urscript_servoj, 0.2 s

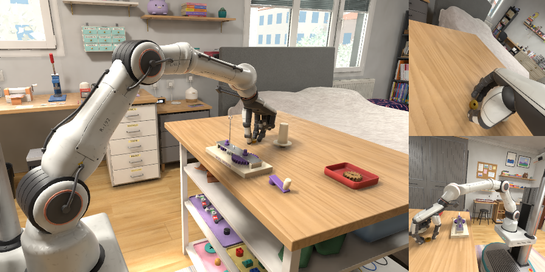R joints -17 35 70 -10 45 -15, 793 244 21, -1 -1 -100, 95 32 -1, 33, tips 21 38 177, 34 93 178, 9 92 178, -14 57 94, -30 56 85. Torso joints 290. Base. Camera 89 -616 393, 46 83 -32, 88 -48 0
servoj([-0.2885, 0.6060, 1.2276, -0.1700, 0.7775, -0.2632])
rq_move(193)
set_thumb([0.021, 0.038, 0.177])
set_index([0.034, 0.093, 0.178])
set_middle([0.009, 0.092, 0.178])
set_ring([-0.014, 0.057, 0.094])
set_little([-0.030, 0.056, 0.085])
set_torso([0.290])
set_base([0.000, 0.000, 0.0000])

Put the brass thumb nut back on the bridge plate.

servoj([-0.2888, 0.6075, 1.2341, -0.1691, 0.7676, -0.2598])
rq_move(211)
set_thumb([0.021, 0.044, 0.177])
set_index([0.034, 0.088, 0.178])
set_middle([0.009, 0.087, 0.178])
set_ring([-0.014, 0.058, 0.094])
set_base([0.000, 0.000, 0.0002])
